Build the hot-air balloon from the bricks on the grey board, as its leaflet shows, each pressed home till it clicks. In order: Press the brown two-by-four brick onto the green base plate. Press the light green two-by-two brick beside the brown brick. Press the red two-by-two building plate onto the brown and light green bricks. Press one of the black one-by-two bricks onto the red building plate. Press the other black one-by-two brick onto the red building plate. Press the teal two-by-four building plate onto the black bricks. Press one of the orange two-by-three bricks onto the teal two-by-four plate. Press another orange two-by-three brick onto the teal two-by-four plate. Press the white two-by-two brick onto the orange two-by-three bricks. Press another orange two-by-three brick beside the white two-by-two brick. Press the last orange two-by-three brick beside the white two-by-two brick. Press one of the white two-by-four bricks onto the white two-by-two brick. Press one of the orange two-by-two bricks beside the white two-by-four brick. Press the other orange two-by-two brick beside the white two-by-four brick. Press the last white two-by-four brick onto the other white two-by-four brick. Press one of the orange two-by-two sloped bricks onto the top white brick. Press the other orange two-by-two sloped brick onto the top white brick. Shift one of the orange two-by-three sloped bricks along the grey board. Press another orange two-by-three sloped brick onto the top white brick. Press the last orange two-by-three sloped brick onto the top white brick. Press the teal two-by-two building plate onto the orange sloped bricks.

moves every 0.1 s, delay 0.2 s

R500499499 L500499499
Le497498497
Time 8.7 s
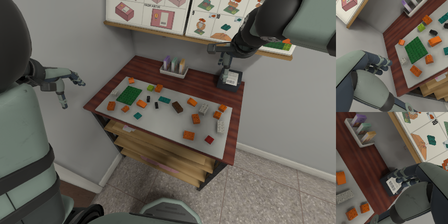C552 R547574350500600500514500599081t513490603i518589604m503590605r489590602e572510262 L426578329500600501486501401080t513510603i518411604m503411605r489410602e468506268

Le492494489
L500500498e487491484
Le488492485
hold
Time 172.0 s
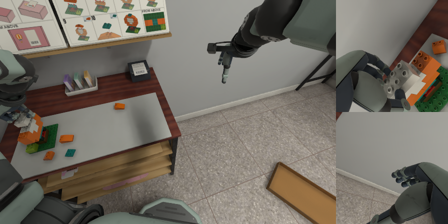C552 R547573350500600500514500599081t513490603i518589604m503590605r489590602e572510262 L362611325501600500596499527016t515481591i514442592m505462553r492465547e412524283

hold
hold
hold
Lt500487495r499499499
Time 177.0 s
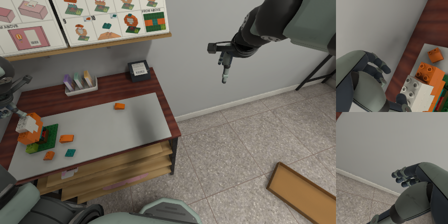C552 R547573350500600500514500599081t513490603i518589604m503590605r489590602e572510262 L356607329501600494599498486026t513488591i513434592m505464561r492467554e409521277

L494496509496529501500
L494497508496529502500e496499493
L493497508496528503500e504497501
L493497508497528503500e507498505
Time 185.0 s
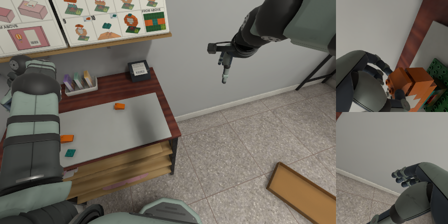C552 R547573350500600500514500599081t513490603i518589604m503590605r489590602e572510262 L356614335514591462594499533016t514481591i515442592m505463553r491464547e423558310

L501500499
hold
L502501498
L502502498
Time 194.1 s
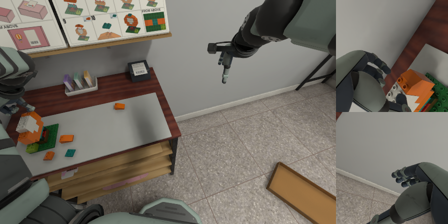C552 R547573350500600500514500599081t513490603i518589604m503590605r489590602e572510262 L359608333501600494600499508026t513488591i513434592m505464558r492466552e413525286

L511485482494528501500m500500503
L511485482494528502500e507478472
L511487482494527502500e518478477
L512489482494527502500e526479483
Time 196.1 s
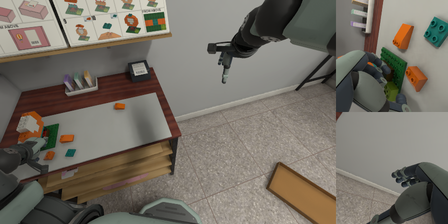C552 R547573350500600500514500599081t513490603i518589604m503590605r489590602e573510262 L375635303460592497506499400026t513488591i513434592m505464562r492466555e407523279

hold
hold
hold
L501506500501500501500
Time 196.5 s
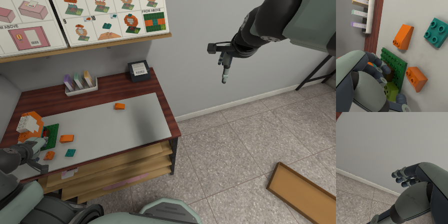C552 R547573350500600500514500599081t513490603i518589604m503590605r489590602e572510262 L375635303460592497506499400026t513488591i513434592m505464562r492466555e407523279

L501512501
L500516501
L500517500501501500500t500498500i500502500
L501514499t501495500i501505500
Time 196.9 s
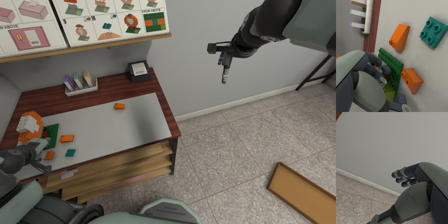C552 R547573350500600500514500599081t513490603i518589604m503590605r489590602e572510263 L375639304459591498506500400026t513488591i513434592m505464562r492466555e404527280

L501509499t501492500i501509500
Lt501491500i501505500
L501500499i501505500
Lt499502500i500502499
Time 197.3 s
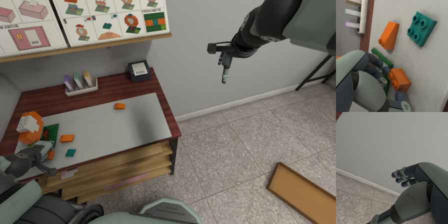C552 R547573350500600500514500599081t513490603i518589604m503590605r489590602e573510262 L375644304459591499505501400017t514481591i514440592m505464562r492466555e400532280

Lt500501498i501507497m500500498r500500499
Lt500497498i501510496m500500497r500500497
Lt501493498
Lt501490497i502510497m500500497
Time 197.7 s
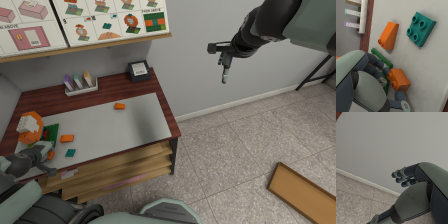C552 R547573350500600500514500599081t513490603i518589604m503590605r489590602e572510262 L375644304460591499505501400017t514483590i514443591m505464561r492466554e400532280

Lm500500497r500500498
L501497499t501489496i502512495r500500498
L501486499500499500500t501488496i502514494m500500497r500500498
L500473499499498501500r500500498
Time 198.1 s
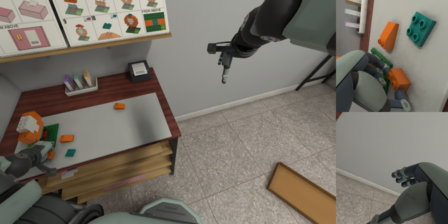C552 R547573350500600500514500599081t513490603i518589604m503590605r489590602e572510262 L375644304460591499505501400016t514481591i515442592m505464557r492466551e400531280

L500459500499494501500m500500497r500500498
L499451500500488500500r500499498
L497448502500482500500
L495450504500477501500m500499499
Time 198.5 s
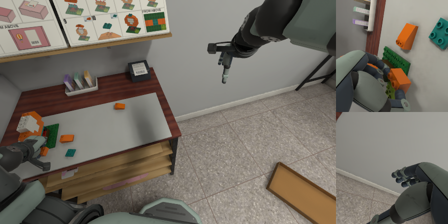C552 R547573350500600500514500599081t513490603i518589604m503590605r489590602e573510262 L375628304460591494514500401016t514481591i514442592m506464554r492466549e416518280

L495457505500474501500m500499499r499499499
L495465505500472500500
L494475505501471500500
L493483505501471501500
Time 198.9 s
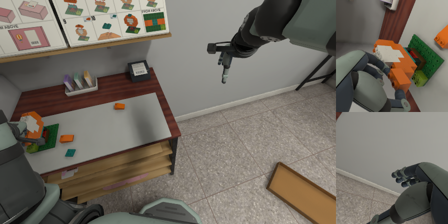C552 R547574350500600500514500599081t513490603i518589604m503590605r489590602e572510262 L373610306464591480548499412016t515481591i514442592m505463553r491465548e443512284

L493490505501471501500
L493494505500471500500
L494498505500472500500
L494501504501472501500
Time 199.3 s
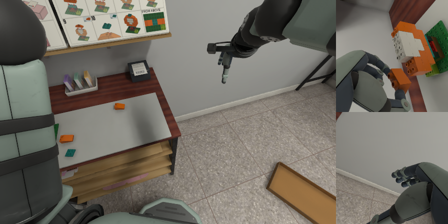C552 R547573350500600500514500599081t513490603i518589604m503590605r489590602e572510262 L370605308476591467580500440016t515481591i514442592m505463553r491465547e454517291

L493503504501472501500
L493504504500472500500
L494505504500472500500
L494506503500472500500
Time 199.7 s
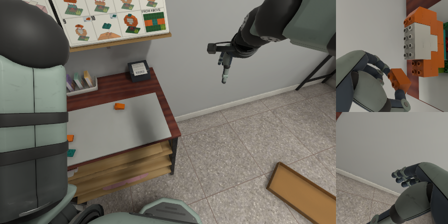C552 R547573350500600500514500599081t513490603i518589604m503590605r489590602e572510262 L368606310490591460597500477016t515481591i514442592m505463553r491465547e452524298

L494507503500472500500
L493509502500473501500
L495511501501479501500
L497513500501486500500
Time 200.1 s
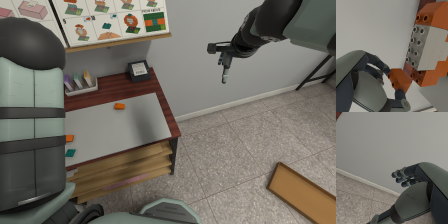C552 R547573350500600500514500599081t513490603i518589604m503590605r489590602e572510262 L365609312507591459598501518016t515481591i514442592m505463553r491465547e444531303

L499508499500493500500
hold
L502499499500500500500
hold
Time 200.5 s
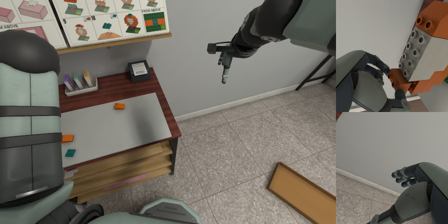C552 R547573350500600500514500599081t513490603i518589604m503590605r489590602e573510262 L364613312512591461595501531016t515481591i514442592m505463553r491465547e440534305

hold
L500499499
hold
hold
L500500499501500499500
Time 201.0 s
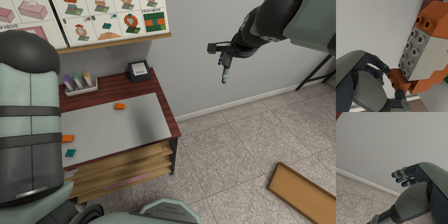C552 R547573350500600500514500599081t513490603i518589604m503590605r489590602e572510262 L364613312512591461595500531016t515481591i514442592m505463553r491465547e440534305

L500501500502500499500
L500502501502501499500
L500503501502501499500
L500502500
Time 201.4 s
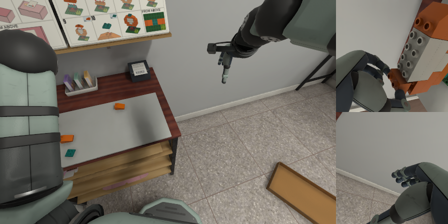C552 R547573350500600500514500599081t513490603i518589604m503590605r489590602e572510262 L364614313513592463595499531016t515481591i514442592m505463553r491465547e438534304

L500502499
L501502499
L501503499
L501503499
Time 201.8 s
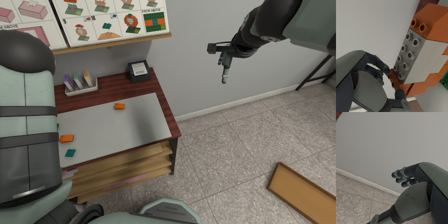C552 R547573350500600500514500599081t513490603i518589604m503590605r489590602e572510262 L364615313514592464595498530016t514481591i514442592m505463553r491465547e438534304

L501504499
hold
hold
L501501499t500491497i502511496
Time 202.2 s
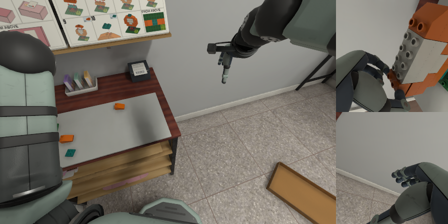C552 R547573350500600500514500599081t513490603i518589604m503590605r489590602e572510262 L364616313513592464595498530016t514481591i514442592m505463553r491465547e437535305

L501499499t500497499i501504499
L501498499t500501500i500499500
hold
L500498498t500502500
L500497498i500499500
L501497499t499503500i499497500
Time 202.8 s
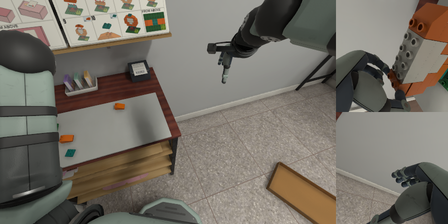C552 R547573350500600500514500599081t513490603i518589604m503590605r489590602e572510262 L364616313514592464595498530019t514483591i514440592m505463553r491465547e437534304

L501497499t498506500i499494500m500501503r500501502
L501497499503500501500t499505499m500500505r500501504
L501498499506500502500t500501499m500500505r500501505
L501499498510500504500m500500505r501501505
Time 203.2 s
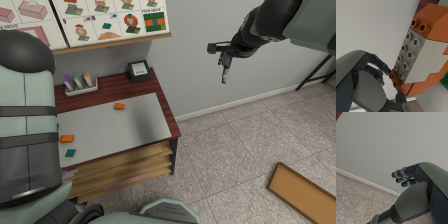C552 R547573350500600500514500599081t513490603i518589604m503590605r489590602e572510262 L364615313513593465595498530026t513488591i513436592m505463556r491465549e438533304

L501500498512500504500m500500504r501501504
L501500498513500504500t500499500m500500504
L501500499513499505500
L501500499512499505500i500500499
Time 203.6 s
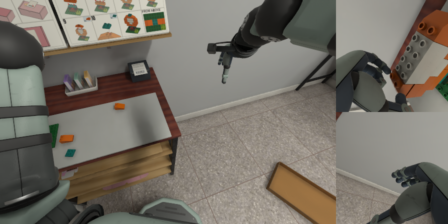C552 R547573350500600500514500599081t513490603i518589604m503590605r489590602e572510262 L364615313508598480595498530025t513487590i513434592m505463561r492467555e437527300

L501500499512500504500i500502499r500500501
L501500498510500504500t501496501i501505500
L501500498507500503500t501493500
Lt501491500i500505500
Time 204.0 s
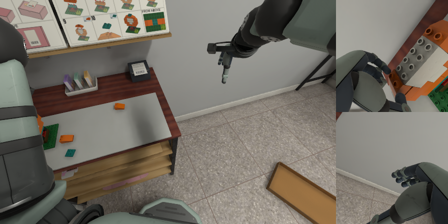C552 R547573350500600500514500599081t513490603i518589604m503590605r489590602e572510262 L364616314502600497595499531023t513486590i513436591m505463562r492467555e437523296

L501499499501500500500t500496500i500505500
Lt499504500i500501500
Lt500500499i501505498m500500499r500499499
Lt501493497i502509496m500500497r500500497
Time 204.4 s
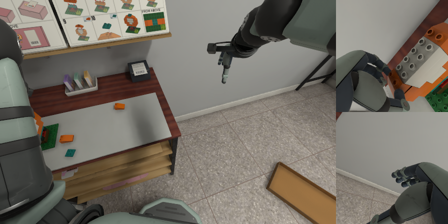C552 R547573350500600500514500599081t513490603i518589604m503590605r489590602e572510262 L364616314501600500595499531018t513482591i514440592m505463562r492467556e437522295

L501499499t501489496i502512494
Li502510496m500500497
Lt501487496i502513495m500500497r500500498
Lt502485495i503515494r500500498
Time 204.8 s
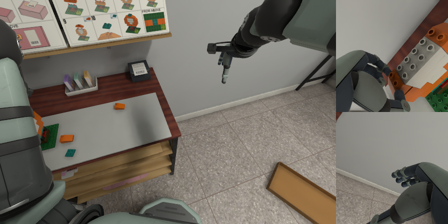C552 R547573350500600500514500599081t513490603i518589604m503590605r489590602e572510262 L364616314501600500595499531016t514482590i514442591m505463559r492467553e437522295

L501500499t501482493i503518491m500500497r500500498
L500502499i503519490r500500498
L500504500t502480492i504520490m500500498r500500498
L500505500i503520490m500500498r500500498
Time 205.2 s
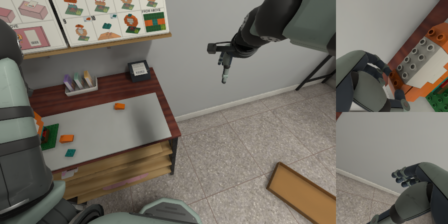C552 R547573350500600500514500599081t513490603i518589604m503590605r489590602e572510262 L364616314501600500595499531016t514481591i515442591m506463556r492467551e437522295

L501507501
L501508499500500500500
L501509499m500499498r500499499
L501509500
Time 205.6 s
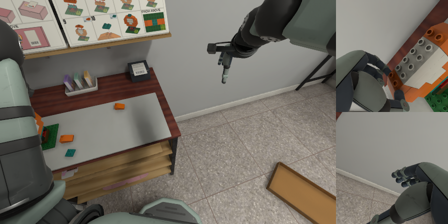C552 R547574350500600500514500599081t513490603i518589604m503590605r489590602e572510263 L363617315500600500595500531016t513481591i514442592m506463554r492467549e436523296

hold
hold
L500507500r499499499
hold
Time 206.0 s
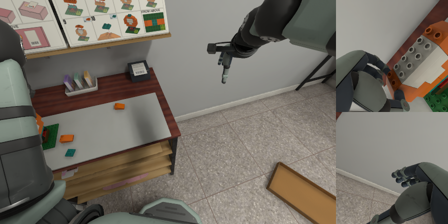C552 R547574350500600500514500599081t513490603i518589604m503590605r489590602e572510263 L363618315500600501595500531017t514481591i514442592m506462553r492466548e436524297

hold
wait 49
L501501499t502484495i503517492r500499500
L500499499t501494499i501507498
L500498499t499500500i499500500r500501500
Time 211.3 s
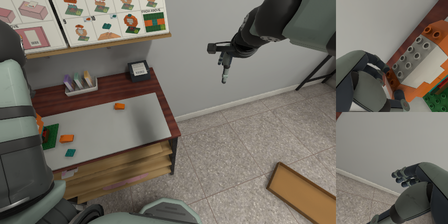C552 R547573350500600500514500599081t513490603i518589604m503590605r489590602e572510263 L363618315500600501595500531017t514481591i514442592m506462553r491465547e436524297

Lt500501500i500499500r500501500
L501498499i500499500
Lt500502500i500499500
L500498499t500503500i500498500
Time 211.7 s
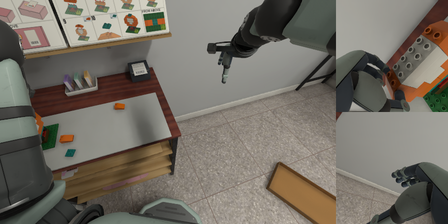C552 R547573350500600500514500599081t513490603i518589604m503590605r489590602e572510262 L364618314501600500595499531019t514483591i514440592m506462553r491465547e436523296

Lt498507500i499492499m500501502r500500502
L501498499t499507499i499492499m500500505r500501504
L501495499t499504499m500500505r501502505
L502484500500501500500t501501500i500498500m500500505r501501505
L506474502500503500500m500500504r500500504e514489492
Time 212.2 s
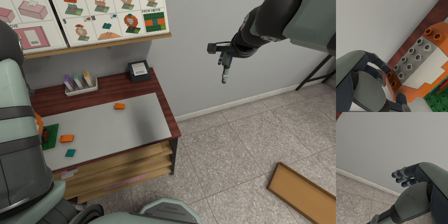C552 R547573350500600500514500599081t513490603i518589604m503590605r489590602e572510262 L364617314501600500595499531029t512489591i513433591m506463556r491466550e437523295

L518475511500512500500m500501504r500500503e523488491
L530482521500521500500r500500502
L538497528500526500500m500501502
L540510530500528500500
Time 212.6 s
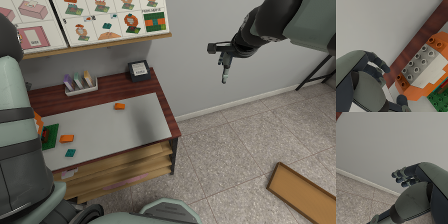C552 R547573350500600500514500599081t513490603i518589604m503590605r489590602e572510262 L368608318501600500598499519029t513489591i513432592m506463561r492466555e445517291

L540517530500529499500
L540518530500529499500
L541517529501529500500
L541517530501529500500
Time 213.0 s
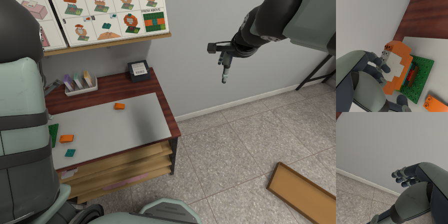C552 R547573350500600500514500599081t513490603i518589604m503590605r489590602e572510262 L385612331501600500598499478029t513489591i513432592m506464562r492466555e453518292

L541517529500528499500
L540517530500528499500
L540517530501529500500
L540517530501529500500
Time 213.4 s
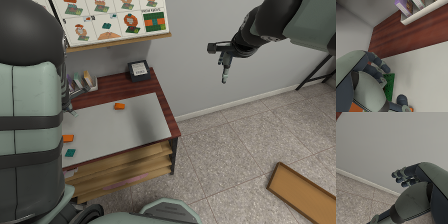C552 R547573350500600500514500599081t513490603i518589604m503590605r489590602e572510262 L402620344501600499580499440029t513489591i513432592m506464562r492466555e456521295

L541517530500529499500
L541517530500529499500e502517514
L540517530501529499500
L539516529501527500500
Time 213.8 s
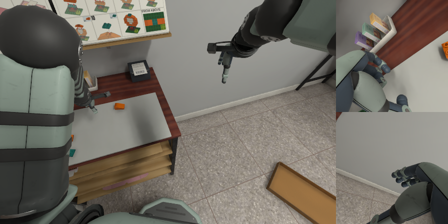C552 R547573350500600500514500599081t513490603i518589604m503590605r489590602e572510262 L419627358501600499548499412029t513489591i513432592m506464562r492466555e458527299

L532513523500522500500
L524509516500517499500
L512504508501509499500
hold
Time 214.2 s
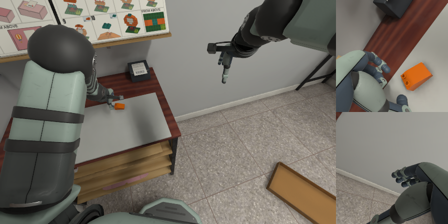C552 R547573350500600500514500599081t513490603i518589604m503590605r489590602e572510262 L434634369500600499513499401029t513489591i513432592m506464562r492466555e457533304

hold
L499499498500500500500
L500500499
hold
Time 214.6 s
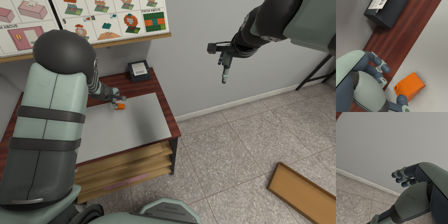C552 R547573350500600500514500599081t513490603i518589604m503590605r489590602e572510262 L436634370501600500508500400029t513489591i513432592m506464562r492466555e457534305

L500499499
hold
hold
hold
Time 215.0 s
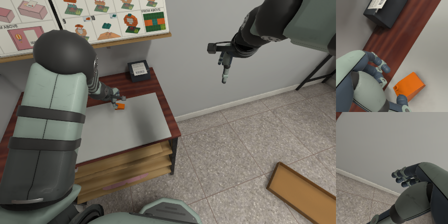C552 R547573350500600500514500599081t513490603i518589604m503590605r489590602e572510262 L436634370501600500508500400029t513489591i513432592m506464562r492466555e457534304

L499500499
hold
hold
hold
L501505500500499500500
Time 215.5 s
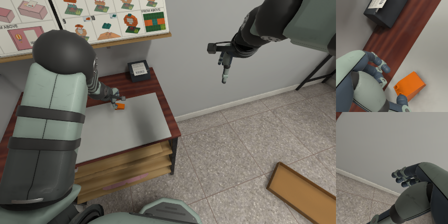C552 R547573350500600500514500599081t513490603i518589604m503590605r489590602e572510262 L436635370501600500508500400029t513489591i513432592m506464562r492466555e457534305

L502512501500498501500t500497500i500502500
L502517501t500497499
L502517500t500494499i500505499m500500499r500500499
L500514499t500497500i500502500m500499500r500500501
L500509499t500495500i500505500
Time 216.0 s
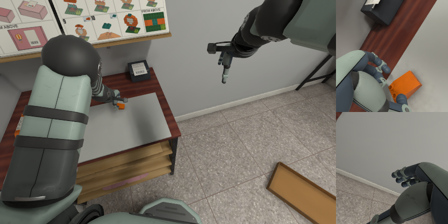C552 R547573350500600500514500599081t513490603i518589604m503590605r489590602e572510262 L437640371500600500510500400025t513487591i513434592m506464562r492466555e457539307

L500504499t501493500i501505500m500500501r500500501
Lt501493500
Lt501497500i501505500
Lt499503499i500503499r500500499
